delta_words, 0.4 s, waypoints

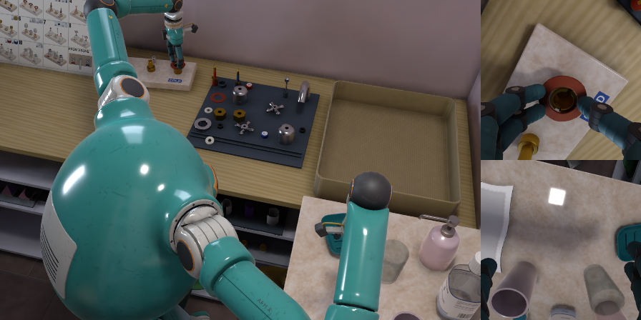R 235 932 583, 0 100 0, -1 0 100, 126, tips 0 -75 146, 12 74 147, -12 74 147. L -211 1110 1524, 0 100 0, 35 0 -93, 32, tips 0 25 145, 12 -24 146, -12 -23 147. Base. Camera 1187, 1 73 68, 100 -1 0

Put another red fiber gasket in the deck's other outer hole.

R right 0t500500500i500500500m500500500 L down 3 close 15t500491497i500506498m500507498 B500500500
